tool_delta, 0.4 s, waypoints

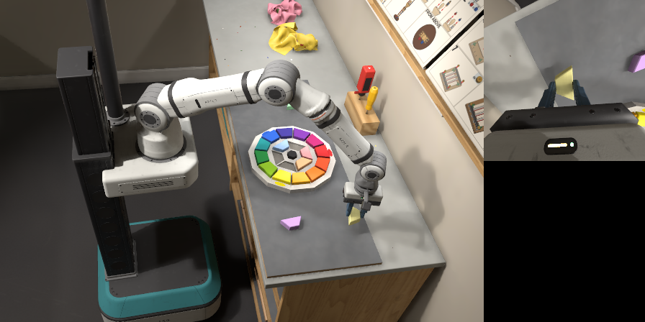R 436 1227 919, 0 100 -1, -100 0 10, 34. Base. Camera 1311, 4 74 68, 100 -6 0

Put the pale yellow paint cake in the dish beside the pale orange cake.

R417578489499500446467 B500500500
